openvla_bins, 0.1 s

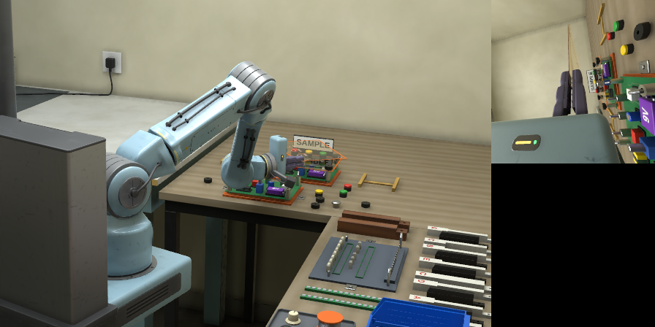R 145 -4 2233, 86 -11 49, -4 95 29, 3. Base. Camera 775, 4 -95 -30

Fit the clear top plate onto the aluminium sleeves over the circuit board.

110 131 130 127 137 131 0 128 128 128
